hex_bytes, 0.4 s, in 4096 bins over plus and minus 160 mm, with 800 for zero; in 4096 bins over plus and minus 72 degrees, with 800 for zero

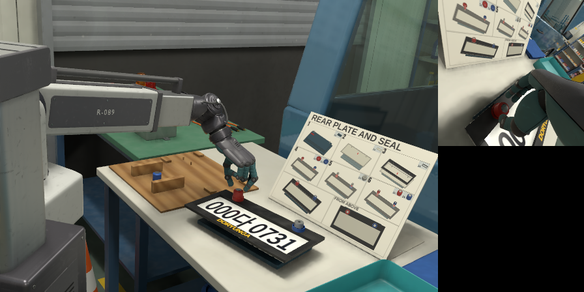R 98 542 1218, 0 100 0, 91 0 -42, 33, tips 15 24 122, 24 72 123, 6 72 123, -8 31 79, -18 32 71. Base. Camera 1444, 3 34 94, 100 -8 0

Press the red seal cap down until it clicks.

8068008B1800800800A4D800800800800800800800800800800800800800800800800800800
